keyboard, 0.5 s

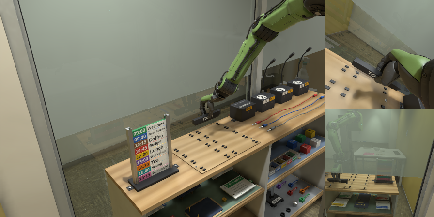R 179 617 1262, -5 100 8, -55 -10 83, 14, tips 15 32 124, 24 61 126, 7 61 125, -10 40 57. Base. Camera 698, -3 41 91, 100 7 0

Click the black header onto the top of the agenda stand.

> a80 r39 s82 i6 j4 x14
